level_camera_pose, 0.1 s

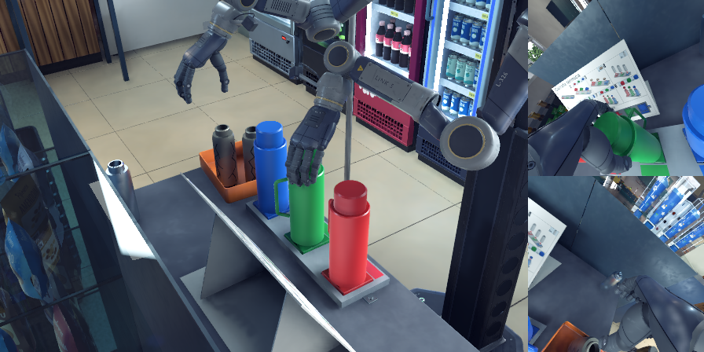R -167 541 1179, 0 100 0, -88 0 -48, 79, tips 15 0 124, 21 94 125, 4 93 125, -12 94 122, -28 94 107. L 55 635 971, 0 100 1, 62 -1 78, 68, tips 14 -6 125, 21 -89 126, 4 -89 125, -13 -84 122, -28 -85 109. Base. Camera 844, -3 55 83, 100 6 0
R458635545500600500412500452079t500500500i500500500m500500500r500500500l500500500 L514659493500600501562499578068t500500500i500500500m500500500r500500500l500500500 B500500500

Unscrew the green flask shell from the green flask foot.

Rl500501500 L514659493501600500541500591054t502487500i500509500m500504500r500499500
